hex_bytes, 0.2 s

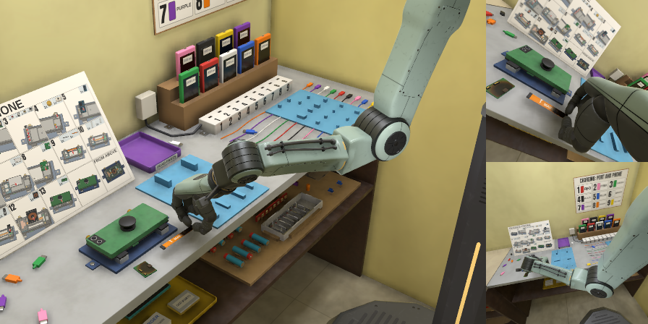R -103 852 1100, -3 100 3, -72 -5 70, 0, tips 22 42 129, 25 68 131, 8 53 76, -13 50 68. Camera 874, 1 52 85, 100 -1 0

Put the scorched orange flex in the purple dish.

7AD89372E8008027D4FFF8008008008008008008008008007F980C7FC
